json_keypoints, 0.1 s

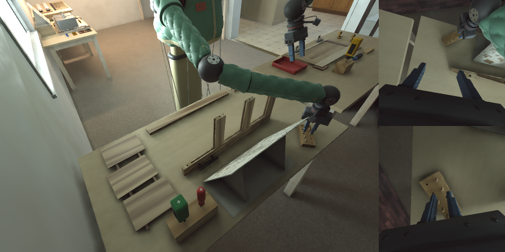R 935 24 75, 0 0 -100, -91 -41 0, 22. L 711 119 354, 39 -1 -92, 2 -100 1, 71. Base. Camera 1167 -803 782, -62 37 -69, 57 82 -7
{"right": {"points": [935.5, 23.9, 194.8, 954.3, 32.3, 74.8, 916.3, 15.2, 74.9]}, "left": {"points": [664.4, 120.1, 464.0, 712.2, 74.0, 354.2, 710.6, 164.7, 352.9]}, "base": [0.0, 0.0, 0.000]}

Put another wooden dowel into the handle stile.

{"right": {"points": [934.9, 23.6, 190.3, 953.7, 32.0, 70.3, 915.8, 15.0, 70.3]}, "left": {"points": [664.4, 120.0, 464.0, 712.1, 74.1, 354.2, 710.5, 164.7, 353.0]}, "base": [0.1, 0.0, 0.000]}
